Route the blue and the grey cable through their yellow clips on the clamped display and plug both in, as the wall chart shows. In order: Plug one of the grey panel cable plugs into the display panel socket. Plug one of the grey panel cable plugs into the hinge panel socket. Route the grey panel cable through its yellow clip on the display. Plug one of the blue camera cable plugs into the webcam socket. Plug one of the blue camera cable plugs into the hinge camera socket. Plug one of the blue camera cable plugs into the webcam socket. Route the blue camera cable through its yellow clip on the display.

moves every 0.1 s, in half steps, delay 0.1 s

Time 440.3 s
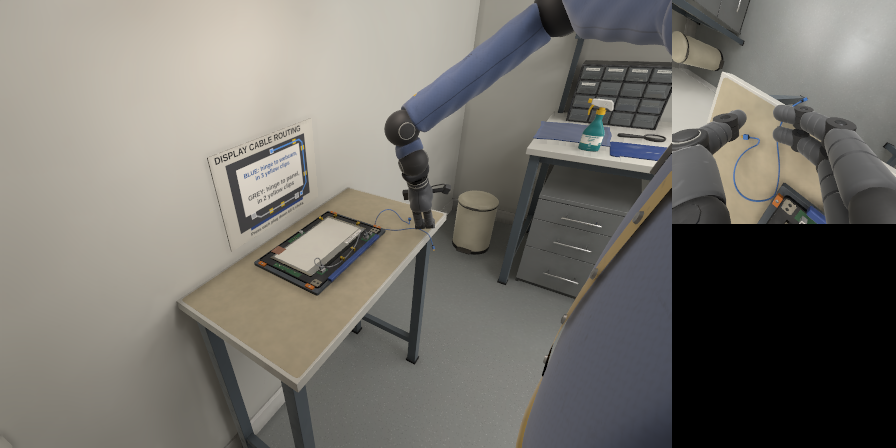C532 R568652487528591529480536409036t500438677i515496667m485496667e627508474

R507492492504524523500
R505490491503526525500
R505492491503526525500
R505492493503526525500e580522486
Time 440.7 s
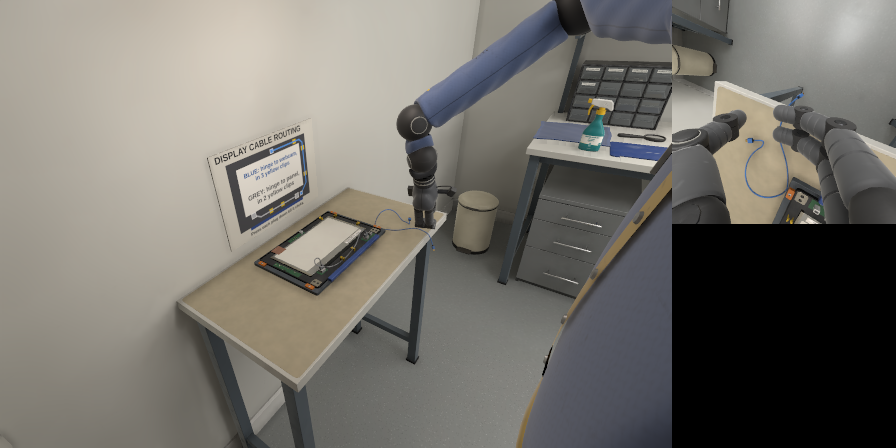C532 R569651485518594527458533416036t500438677i515496667m485496667e642508472

R505494491503526525500e586532482
R507494492503526525500e585530479
R507492492503524525500e577516478
R505492491503524525500e569510477
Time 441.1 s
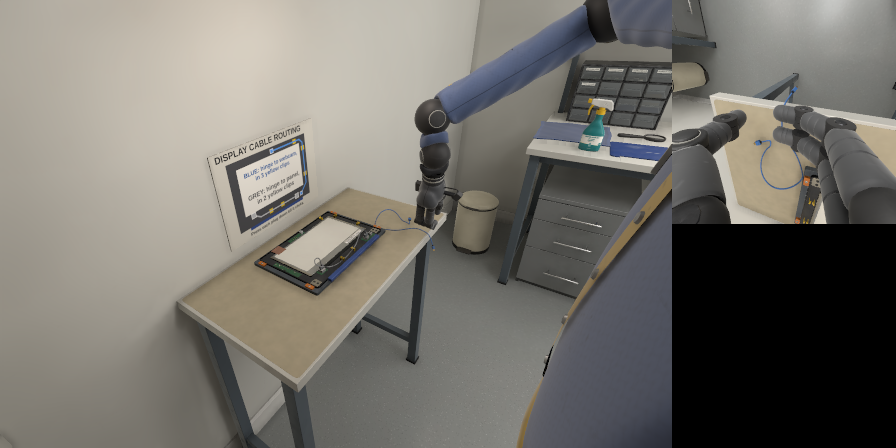C532 R570651485508596527440527425036t500438677i515496667m485496667e654512470

R505492491503526525500e567510477
R505494491503526525500e565510476
R505494491503526525500
R506494490503524525500
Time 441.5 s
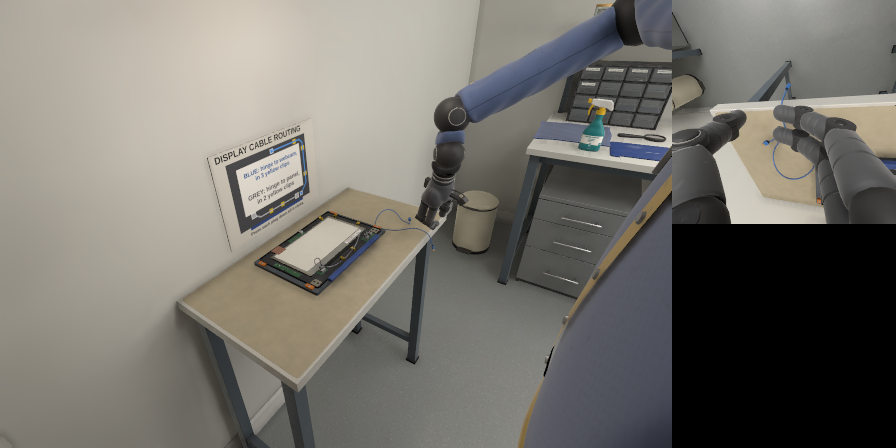C532 R571650484496595530421515440036t500438677i515496667m485496667e670514464

R508492490503524525500
R506492490503526525500
R505494491505526526500
R505494491505526526500
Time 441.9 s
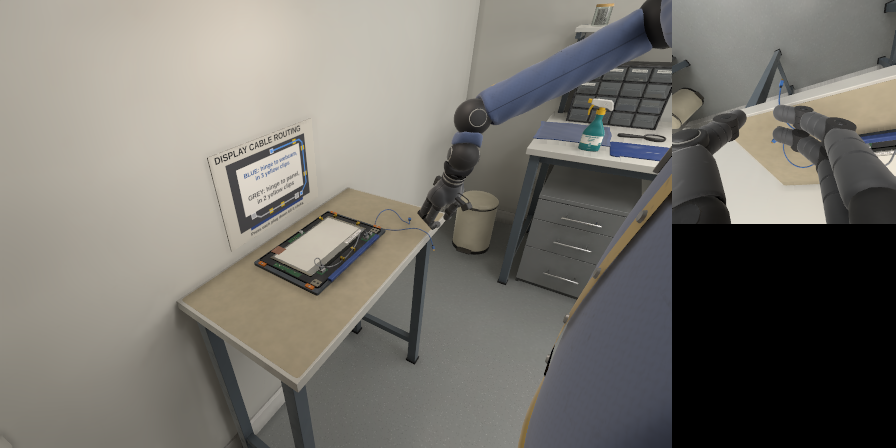C532 R572649482486593534410502456036t500438677i515496667m485496667e681516459

R506494490503526525500
R506494490503524525500
R506494490503524525500
R505494491503524525500
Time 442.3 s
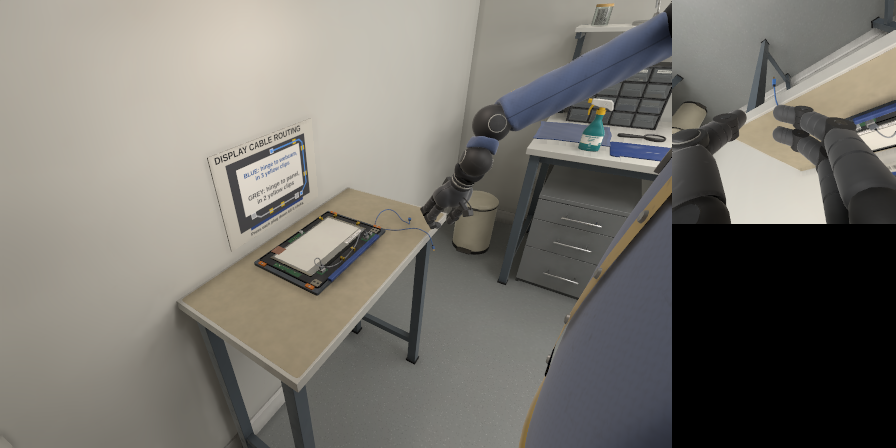C532 R573648481478589539405489472036t500438677i515496667m485496667e688517455

R504494491505526526500
R504496489503524525500
R505496493502514516500
R502496494
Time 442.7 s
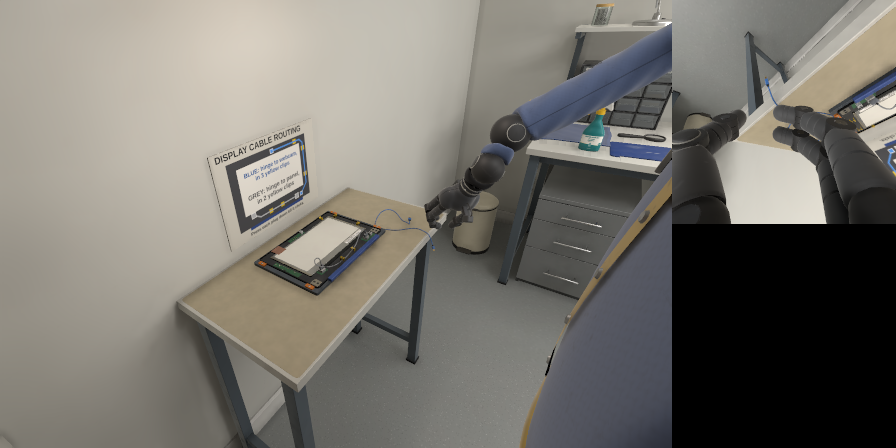C532 R574648480471584546404473489036t500438677i515496667m485496667e695518451

hold
hold
hold
Rt500524500i500509507m500520510
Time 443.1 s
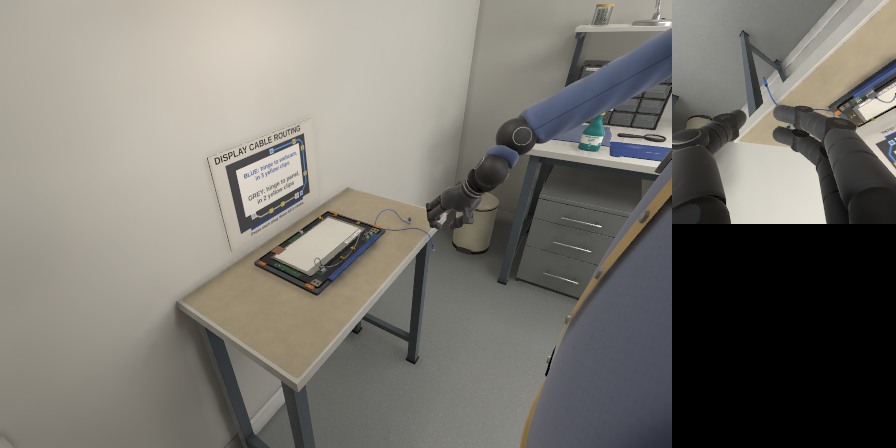C532 R574648480469583547405470490036t500438677i515496667m485496667e697518450

hold
Ri500509507m500520509
Ri500506504m500522506
Ri500504503m500522505
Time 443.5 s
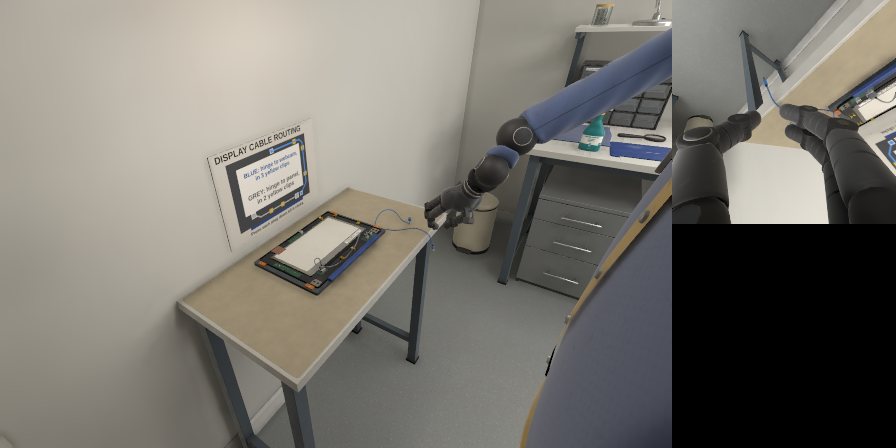C532 R574648480469583547405470490027t500460677i515504674m485514677e697518450

Rm500523505
Rm500523503
Rm500523501
Rm500524499
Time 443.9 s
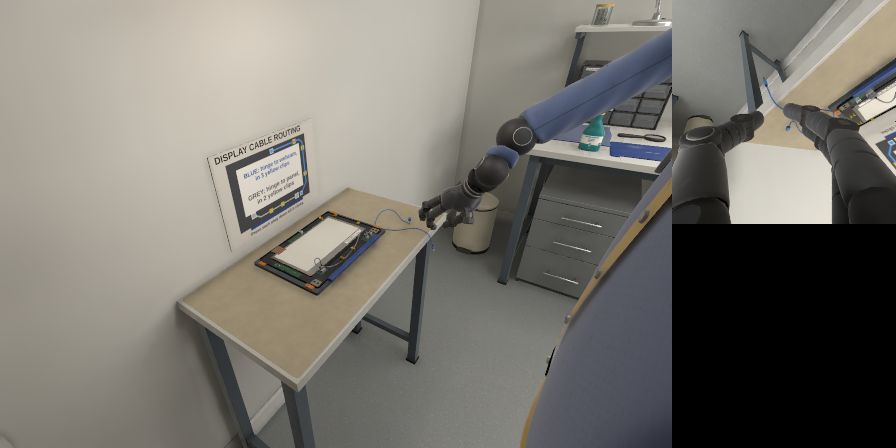C532 R574648480469583547405470490040t500462677i515508677m485540683e697518450

Rm500524498
Rm500522497
Rm500517498
R499500497m500512498
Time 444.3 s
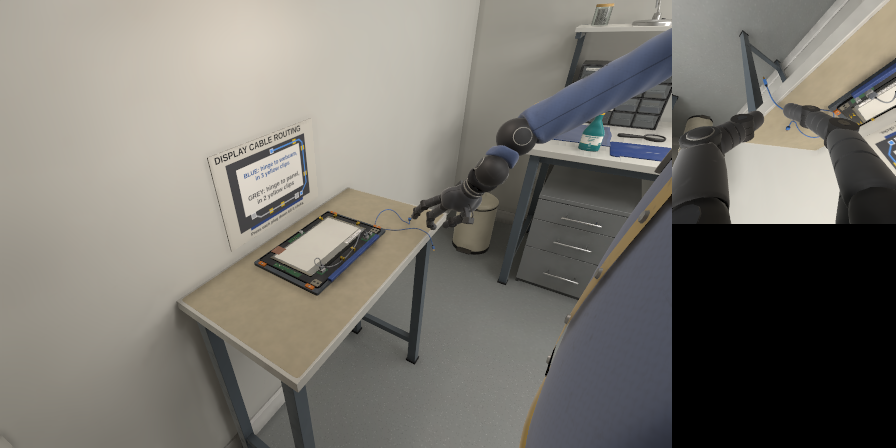C532 R574648480469583547405470490054t500462677i515508677m485569682e697518450

R497516492m500509499
R496532488m500509499
R494542487m500508499e472508517
R494542487m500508498e473512515
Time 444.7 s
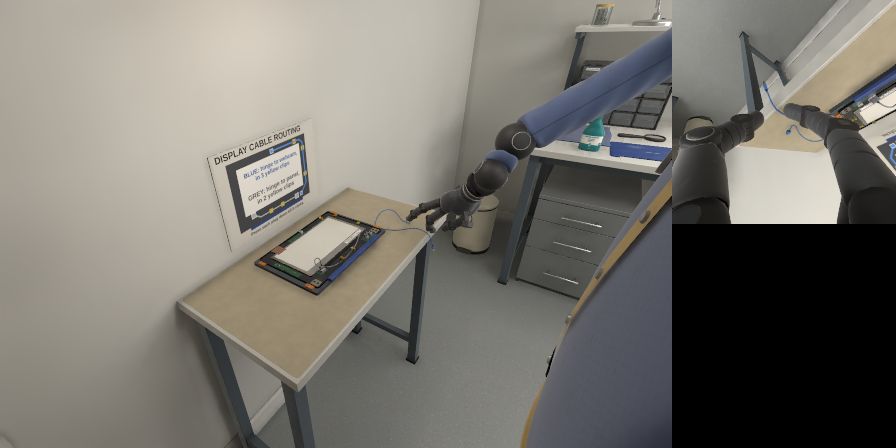C532 R574651479469583547405470490062t500462677i515508677m485583680e695519451

R494542487e479520511
R496542483m500503499e484524509
R498524489e490518503
R498506495
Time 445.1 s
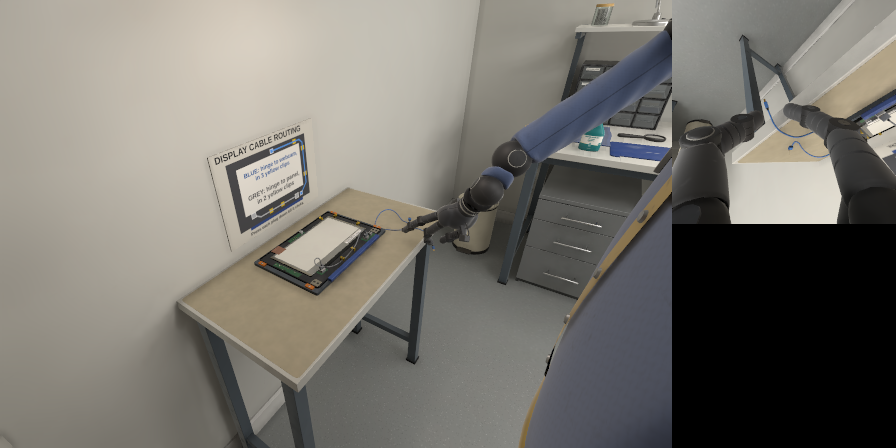C532 R572661476470583547405470490065t500462677i515508677m485590678e689523454

hold
hold
hold
R506500507503500503500
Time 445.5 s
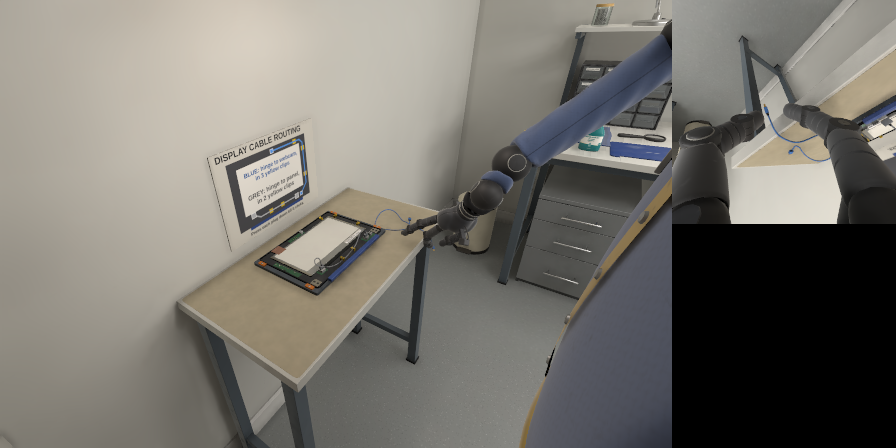C532 R572662476469583547405470490065t500462677i515508677m485591678e689524454

R516504515503498508500
R519504518505496508500
R518504515505496508500
R512506513504498506500
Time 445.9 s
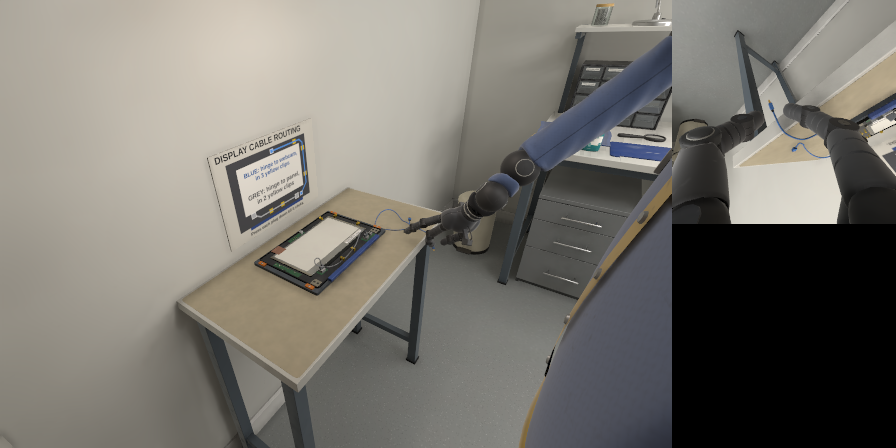C532 R575663479465580549407467488065t500462677i515508677m485591678e692524452

R508506514504498506500
R502506511
R500508506
R496508505
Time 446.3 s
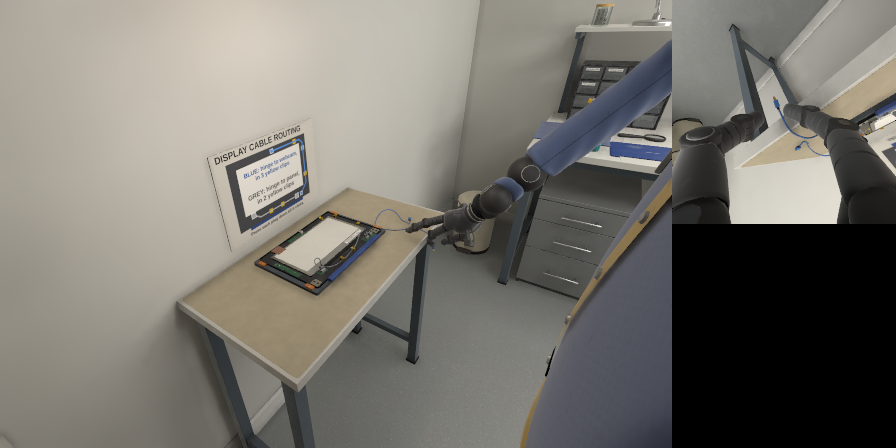C532 R576665482462578550408464486065t500462677i515508677m485591678e694524451

R496508505
R497502503
R498498499
hold
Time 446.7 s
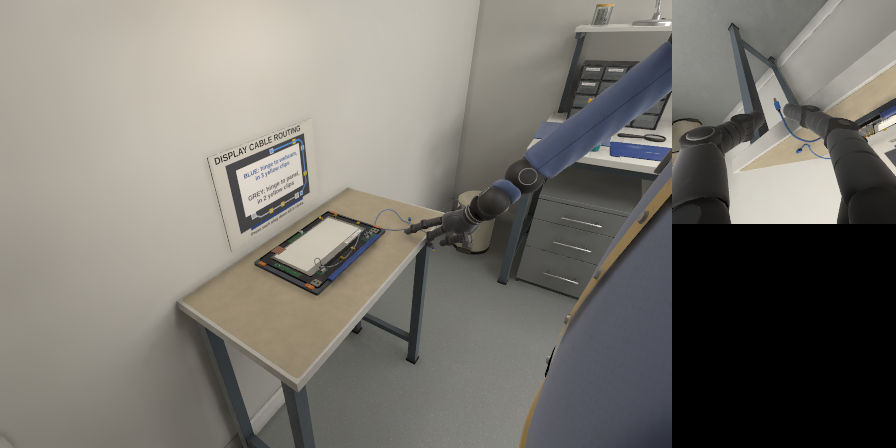C532 R575667484462578550408464486065t500462677i515508677m485591678e692525452

hold
R498500499
R495504502498498499500
R494508504496498500500
R494508504496500500500
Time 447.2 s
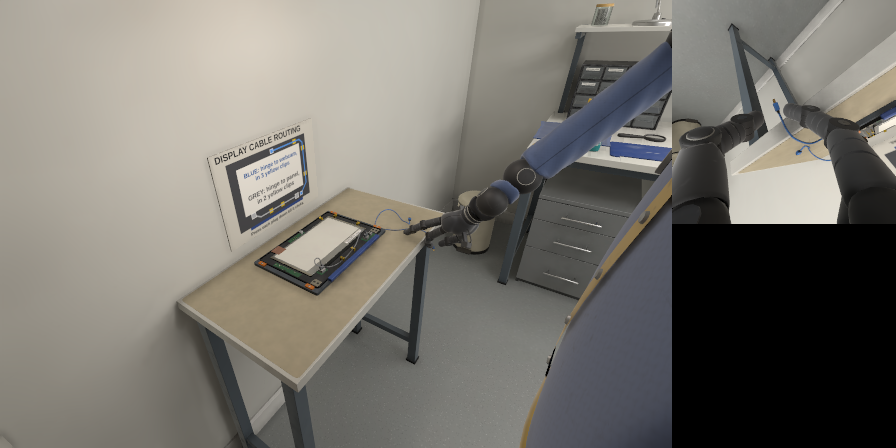C532 R575668484462578549408464486065t500462677i515508677m485591678e692525452

R494508504496500499500
R494506504
R496502500498500499500
R498498499498500499500i500503501
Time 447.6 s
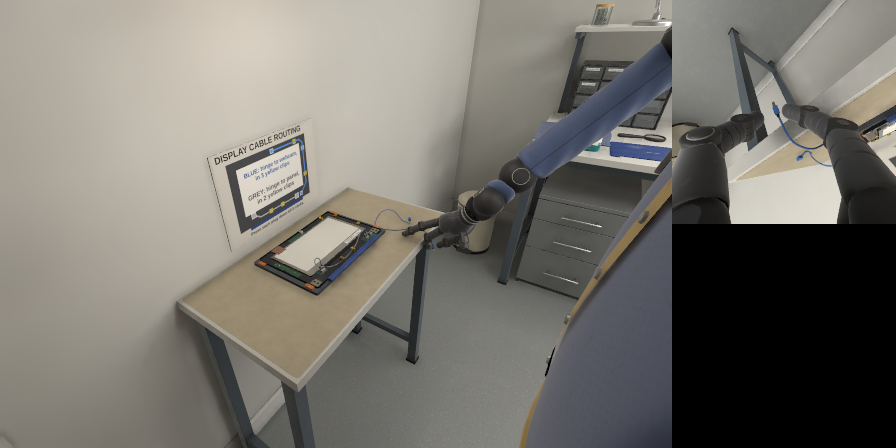C532 R574670485462580547408464487064t500462677i515506676m485591678e690526453

Ri500505502
Ri500507503
Ri500508503
Ri500509503
Rt500512500i500510503
Ri500510503
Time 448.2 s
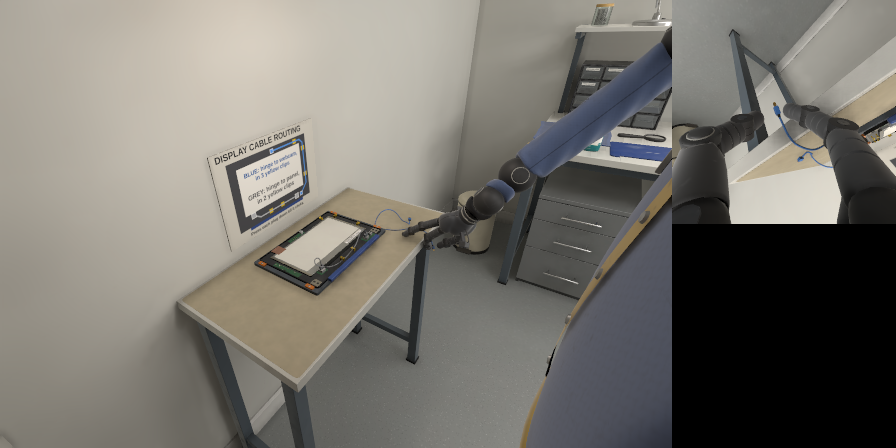C532 R574670485462580546408464487065t500462677i515508677m485591678e690526453

hold
Ri500509502
R494496500i500508502
Ri500507501
Ri500507502
Ri500507502
Ri500507503
hold
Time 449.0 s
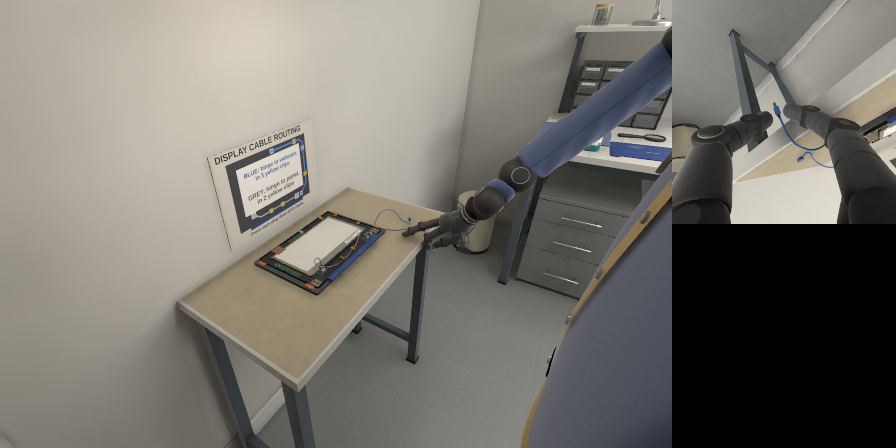C532 R574670485462580546408464486053t500474677i515508677m485591678e690526453

Ri500507504
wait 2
R498496499
R499494497i500507502
Ri500506500
Ri500505499
R498494499i500504498
Ri500504499
Ri500503500
Ri500502502
Rt500504500i500501504
Ri500497503
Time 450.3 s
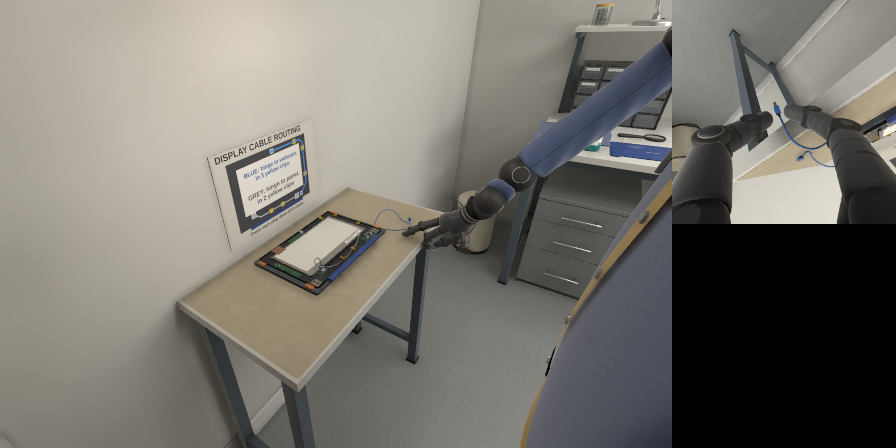C532 R574670485462580546408464486054t500474677i515509675m485591678e690526453

Ri500496502
Ri500497501
Ri500499500
Ri500502499
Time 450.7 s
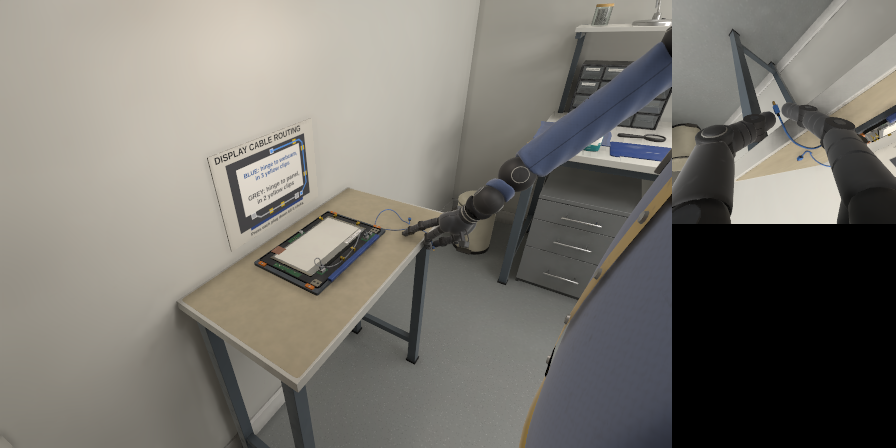C532 R574670485462580546408464487048t500478677i515506678m485591678e690526453

hold
Ri500502499
Ri500503499
Ri500504499
Ri500505499
Ri500506501
Ri500506503
Ri500506505
R497498497i500503504
R496500499
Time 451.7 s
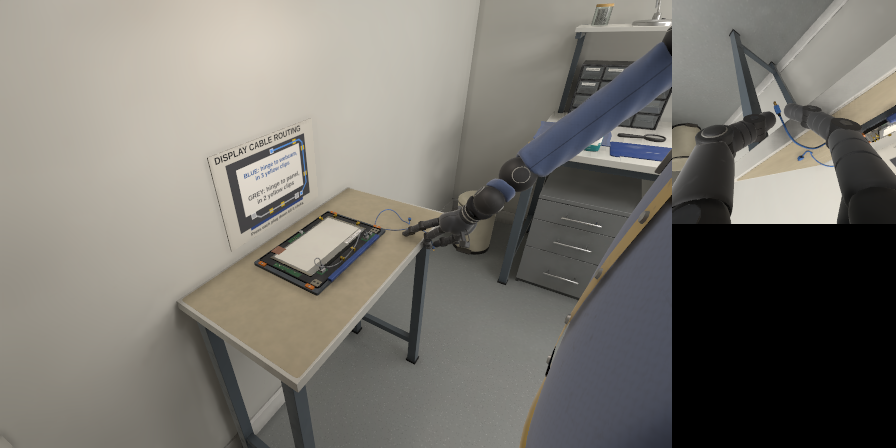C532 R574670485462580546408464487050t500478677i515509676m485591678e690526453

Ri500500502
Ri500499500
Ri500499499
Ri500499497
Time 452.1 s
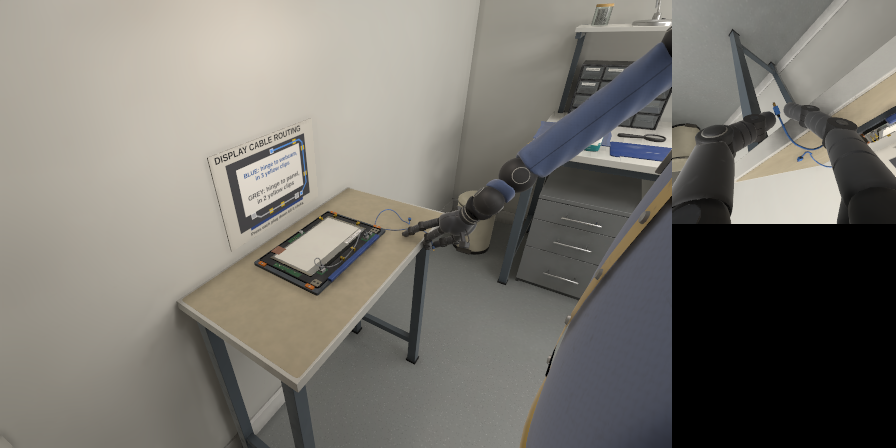C532 R574670485462580546408464486050t500478677i515508679m485591678e690526453

Ri500502497
Ri500504498
Ri500500496
Ri500496495
Ri500491494
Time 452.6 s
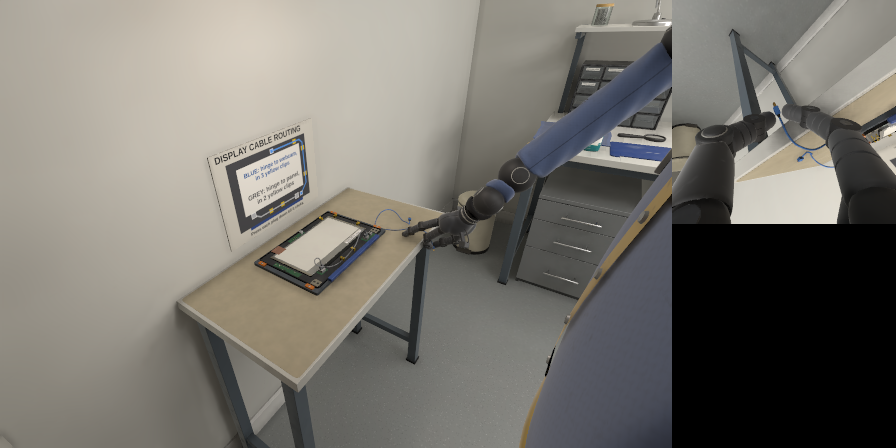C532 R574670485462580546408464487048t500478677i515506673m485591678e690526453

Ri500491496
Ri500497501
Ri500501503
Ri500503503
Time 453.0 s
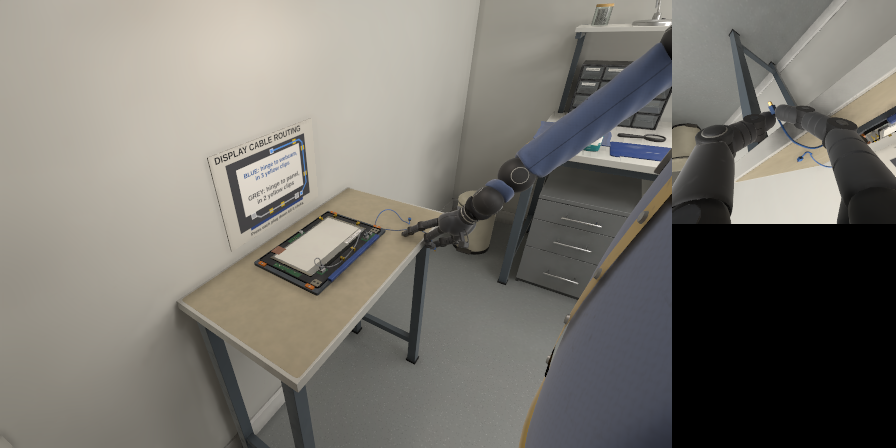C532 R574670485462580546408464487045t500478677i515499669m485591678e690526453

Ri500502502
hold
hold
hold
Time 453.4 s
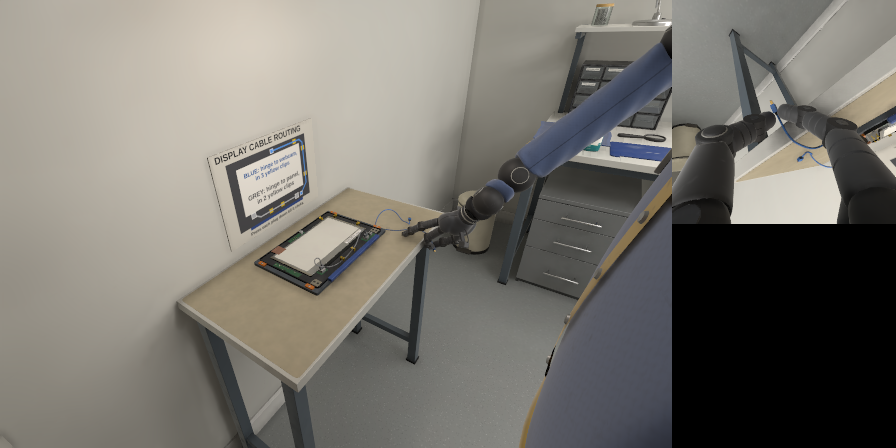C532 R574670485462580546408464487046t500478677i515501672m485591678e690526453

hold
hold
hold
hold
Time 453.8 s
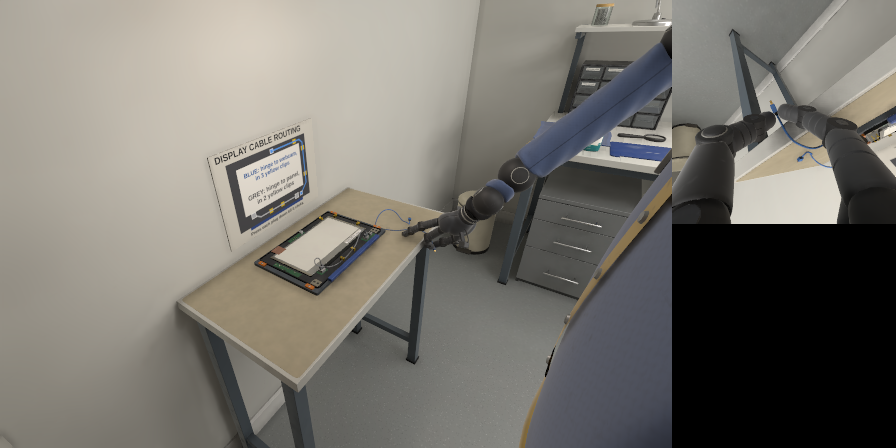C532 R574670485462580546408464487046t500478677i515501672m485591678e690526453

Ri500505503
hold
hold
hold
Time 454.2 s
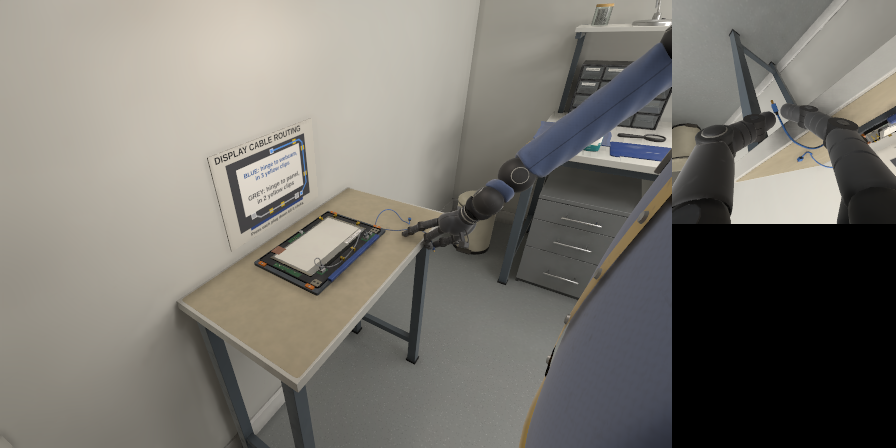C532 R574670485462580546408464487048t500478677i515505675m485591678e690526453

hold
Ri500501501
hold
Ri500502502
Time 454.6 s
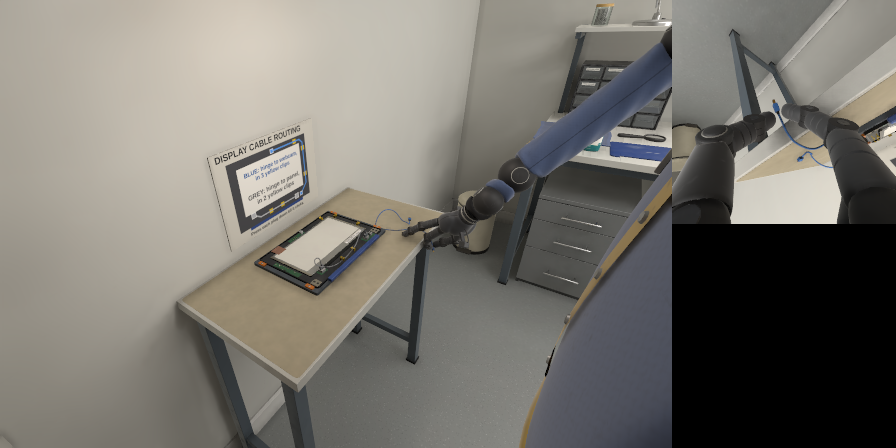C532 R574670485462580546408464487048t500478677i515506675m485591678e690526453

Ri500502501
hold
Ri500501500
Ri500501499
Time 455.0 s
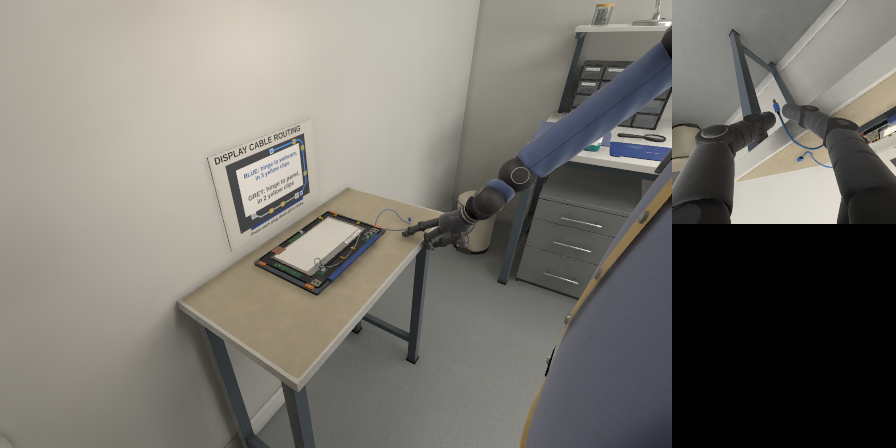C532 R574670485462580546408464487049t500478677i515506676m485591678e690526453

hold
R501498496i500501498
R501500496i500501499
R502502494i500501500
R500502494i500500501
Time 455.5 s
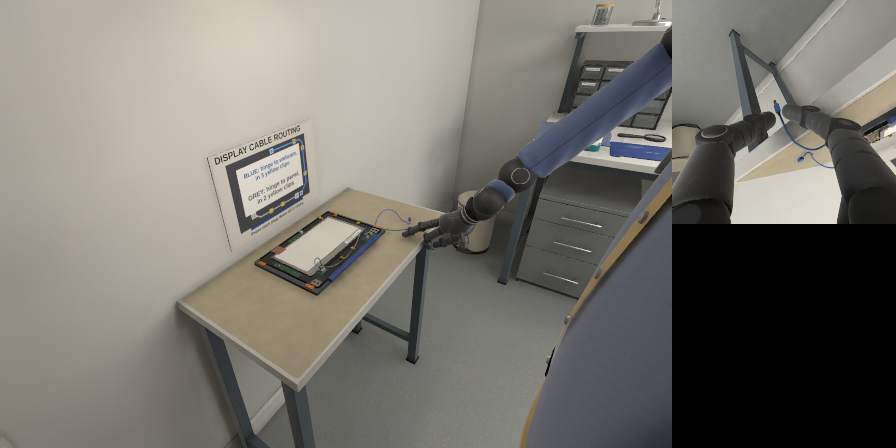C532 R574671485462580546408464487049t500478677i515507674m485591678e690526453

hold
Ri500499501
R501498498
hold
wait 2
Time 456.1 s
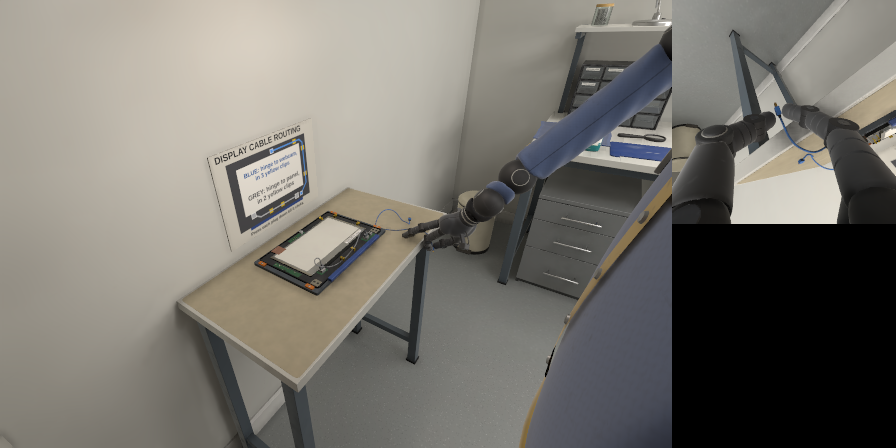C532 R574671485462580546408464487049t500478677i515506675m485591678e690526453

Ri500494495
hold
hold
hold
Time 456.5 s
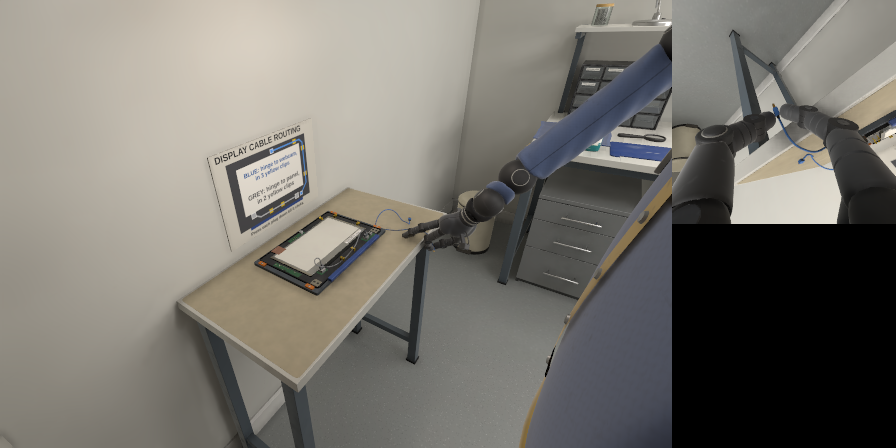C532 R574672485462580546408464487047t500478677i515502672m485591678e690526453

hold
Ri500499500
hold
hold
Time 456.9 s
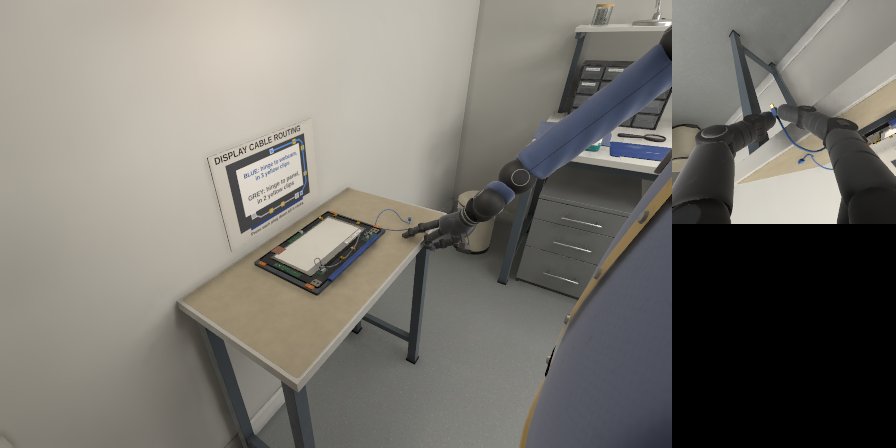C532 R574672485462580546408464487046t500478677i515501671m485591678e690526453

hold
Rt500496500
hold
Rt500497500
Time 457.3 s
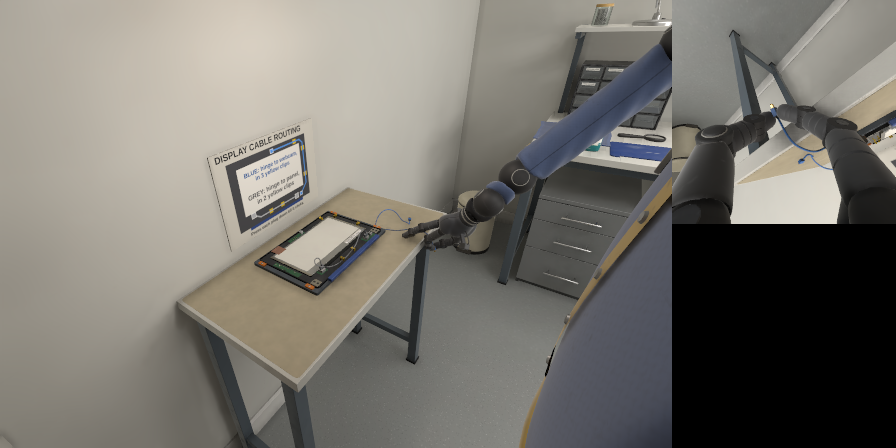C532 R574672485462580546408464487046t500477677i515500671m485591678e690526453

hold
hold
hold
hold
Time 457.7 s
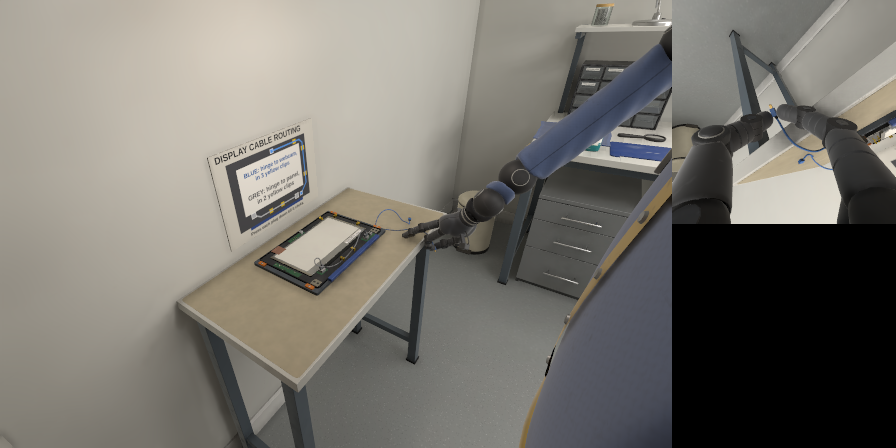C532 R574672485462580546408464487049t500474677i515500671m485591678e690526453

hold
hold
hold
R499494497
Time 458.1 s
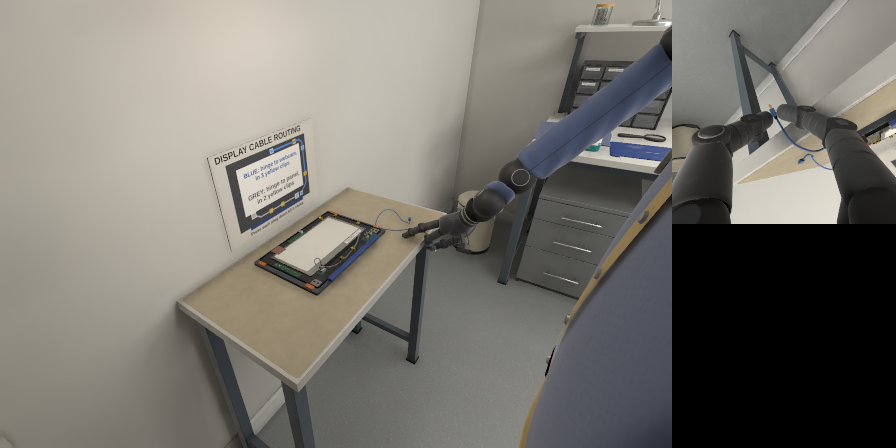C532 R574672485462580546408464487049t500474677i515500671m485591678e690526453

hold
R500494500
hold
hold
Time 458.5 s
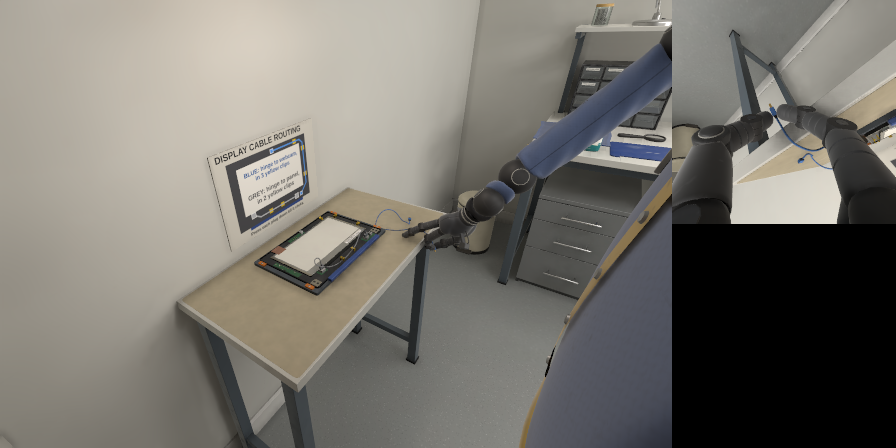C532 R574671485462580546408464487049t500474677i515500671m485591678e690526453

R499496497
hold
hold
hold
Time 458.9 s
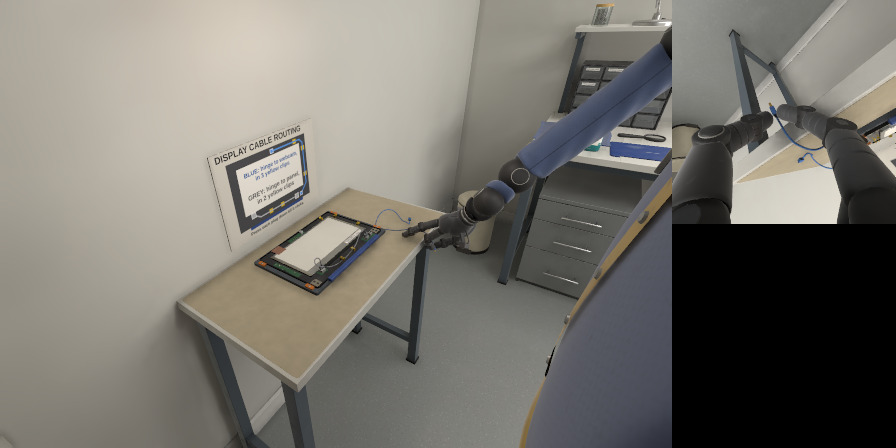C532 R574671485462580546408464487049t500474677i515500671m485591678e690526453

hold
hold
Rt500506500
hold
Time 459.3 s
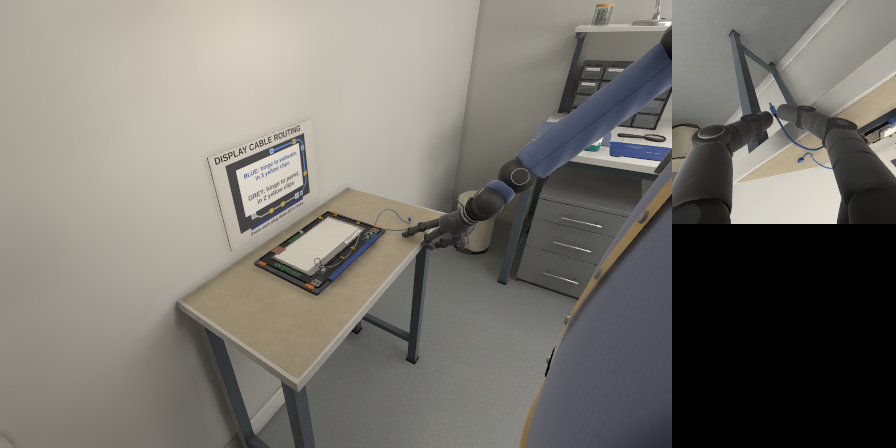C532 R574671485462580546408464487049t500474677i515500671m485591678e690526453

hold
hold
Rt500502499
hold
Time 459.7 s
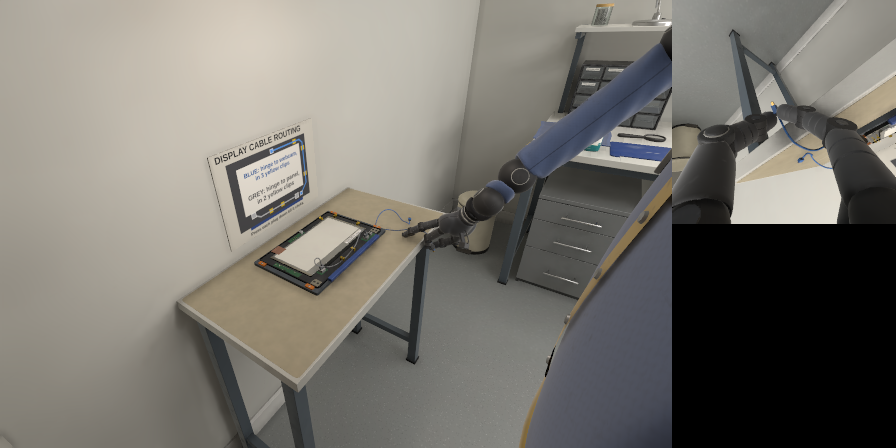C532 R574671485462580546408464487044t500479677i515500671m485591678e690526453

hold
hold
Rt500499500
hold
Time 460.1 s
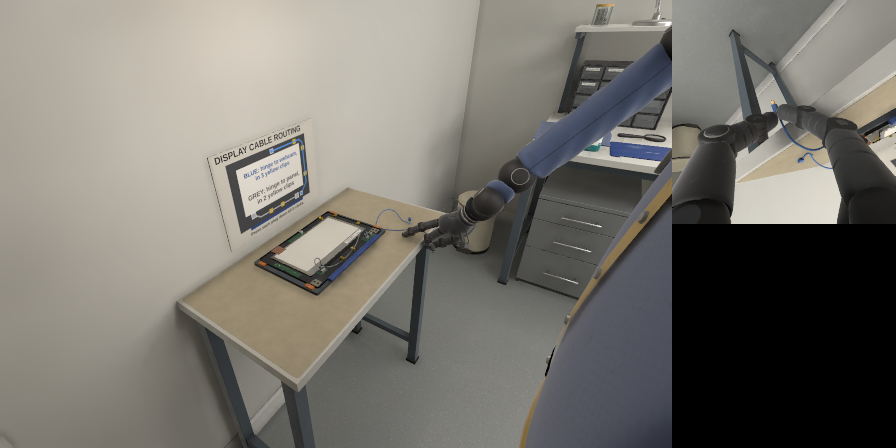C532 R574671485462580546408464487042t500481676i515500671m485591678e690526453

hold
hold
hold
hold
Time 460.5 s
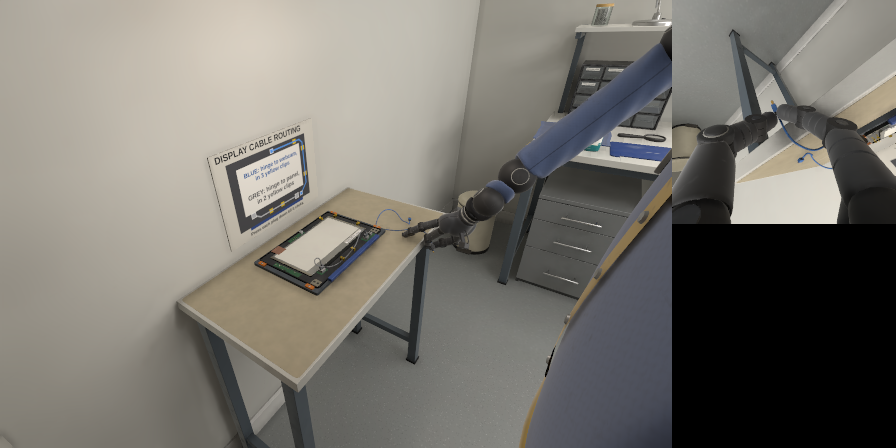C532 R574671485462580546408464487043t500480676i515500671m485591678e690526453

hold
hold
hold
hold
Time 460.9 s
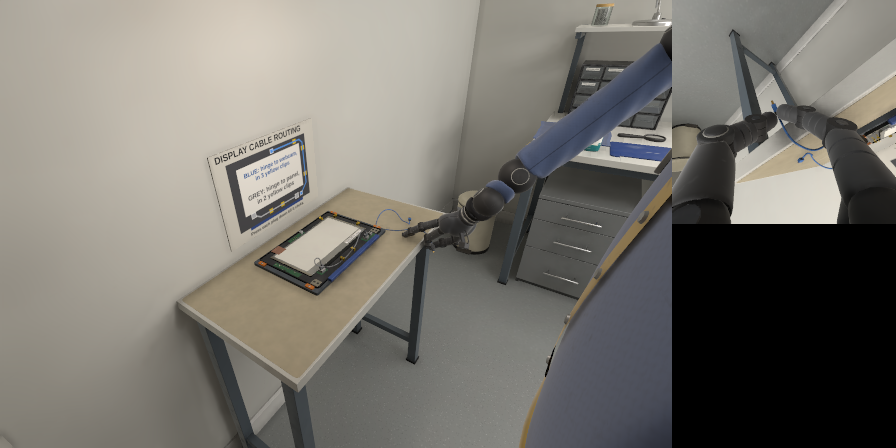C532 R574671485462580546408464487043t500480676i515500671m485591678e690526453

hold
hold
hold
hold
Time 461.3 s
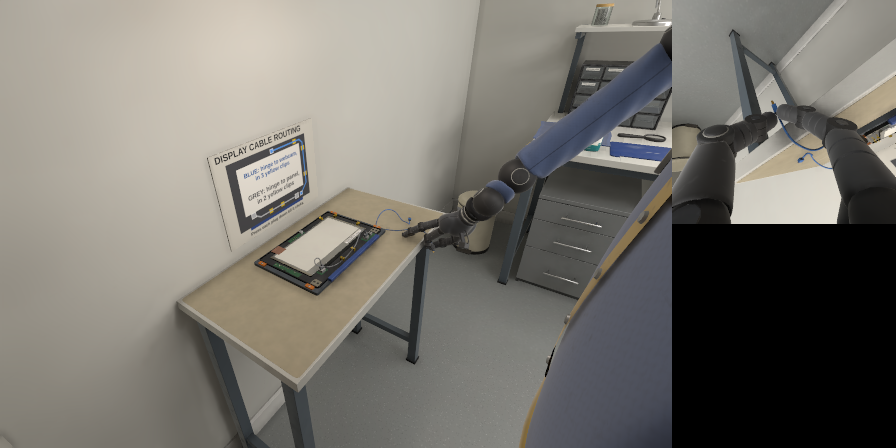C532 R574671485462580546408464487043t500480676i515500671m485591678e690526453

hold
hold
hold
hold
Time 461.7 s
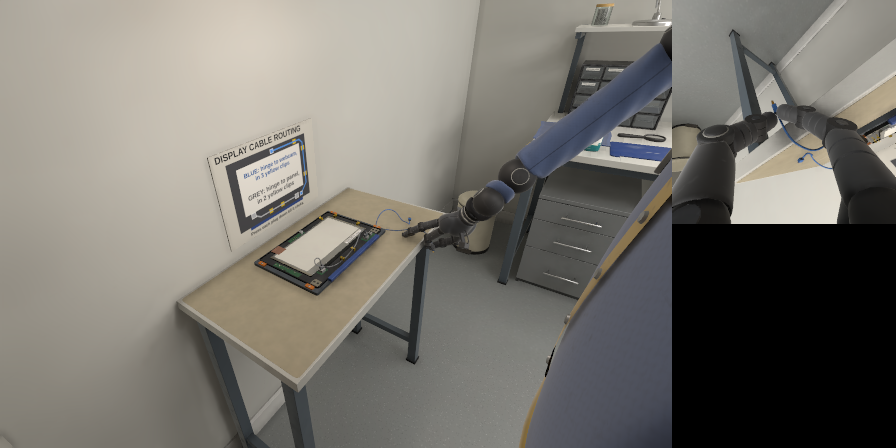C532 R574671485462580546408464487043t500480676i515500671m485591678e690526453

Rt500502500
hold
hold
hold
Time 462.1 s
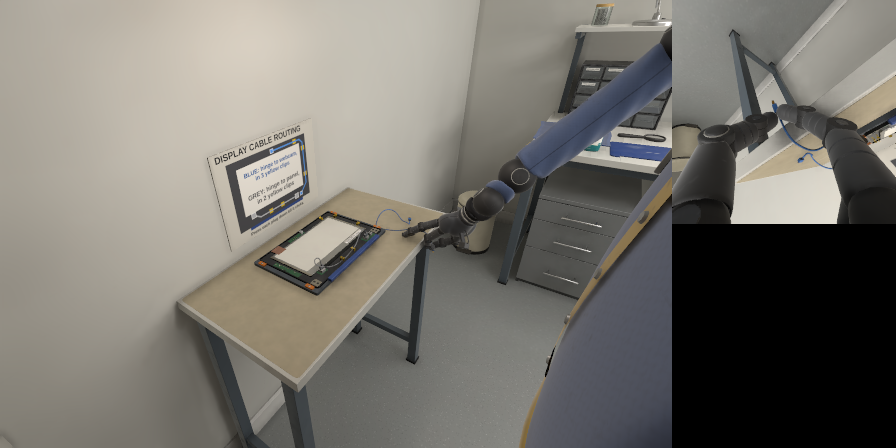C532 R574671485462580546408464487042t500481676i515500671m485591678e690526453

hold
hold
hold
hold
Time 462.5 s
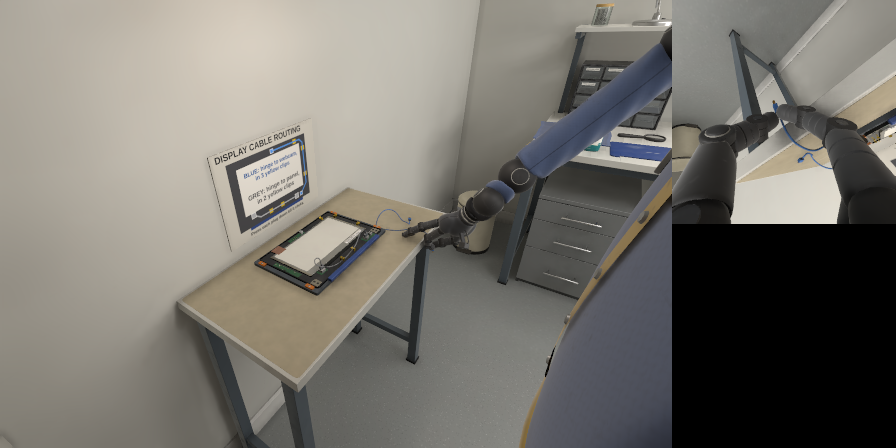C532 R574671485462580546408464487041t500482676i515500671m485591678e690526453

hold
Rt500492500i500506504
hold
Ri500505504
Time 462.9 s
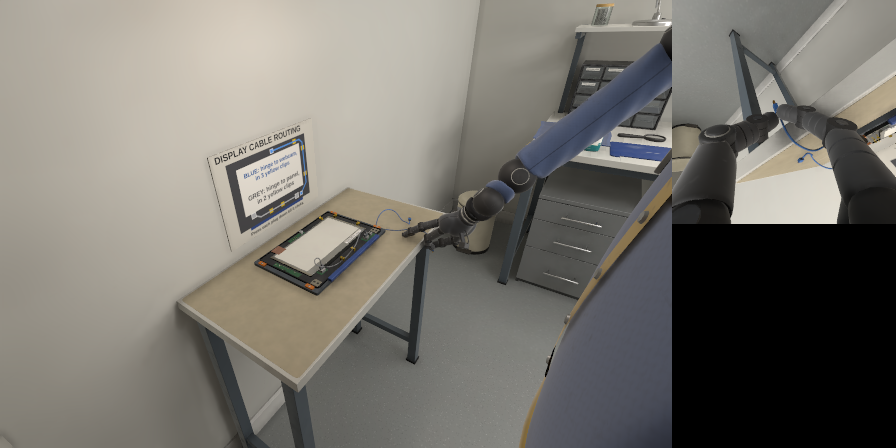C532 R574671485462580546408464487043t500481676i515501671m485591678e690526453

hold
Ri500501501
hold
hold
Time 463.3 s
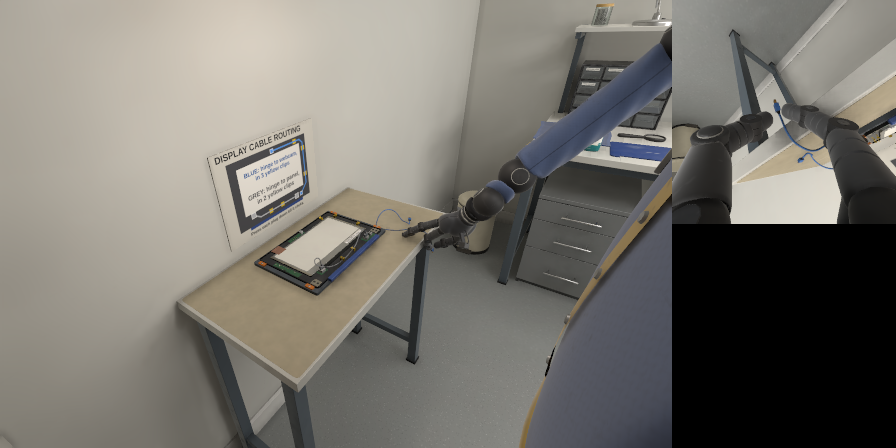C532 R574671485462580546408464487052t500474676i515506675m485591678e690526453

hold
hold
R501498498
R501500498
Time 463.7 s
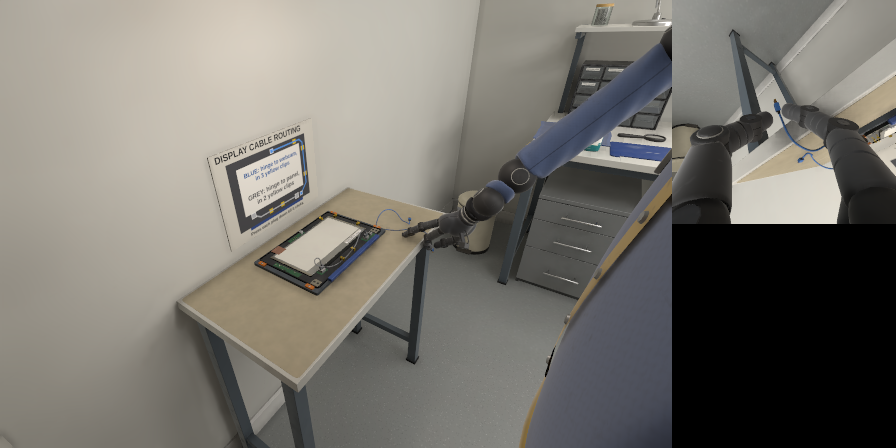C532 R574671485462580546408464487052t500474676i515506675m485591678e690526453

R501502498
R501502498
hold
hold
